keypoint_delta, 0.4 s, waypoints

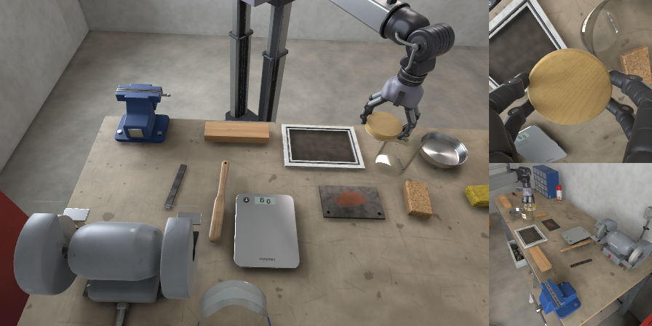R 414 598 622, 0 100 0, 84 0 -54, 86, tips 19 -52 147, 18 50 147, -18 50 147, -18 -52 147. Camera 796, 3 78 62, 100 -4 0

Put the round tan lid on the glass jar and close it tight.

R585500509512500488493500515t500534495i500449487m500449487r500552488
